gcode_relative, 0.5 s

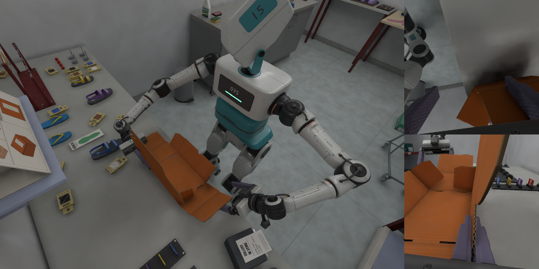R 580 -88 870, 0 96 -26, 99 -3 -11, 3. L 412 249 889, 6 -72 -70, 100 2 6, 126. Base. Camera 777 431 1730, -47 -45 -76, -74 67 6

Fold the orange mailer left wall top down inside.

T1 G91 G1 X-3.8 Y2.5 Z-4.4 A-3.1 B-4.9 C-0.2 S0.5
T2 G91 G1 X-14.1 Y-59.4 Z12.2 A10.2 B-6.1 C7.8 S125.4
